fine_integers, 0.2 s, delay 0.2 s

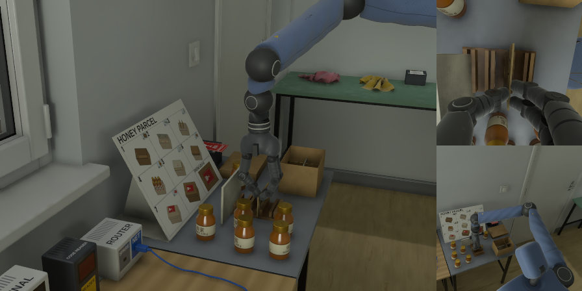R 753 75 74, -7 -1 -100, -99 -8 7, 0, tips 0 -11 176, 15 10 178, -15 10 178. Base. Camera 349 1289 661, 38 -86 -33, -91 -41 2
75280,7490,7448,22699,-20913,-666,0,0,-1051,17624,1517,1035,17810,-1517,987,17797,0,0,0

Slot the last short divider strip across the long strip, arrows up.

75303,7497,7796,22701,-20916,-665,0,0,105,17037,1517,240,17408,-1517,51,17387,3,0,-3
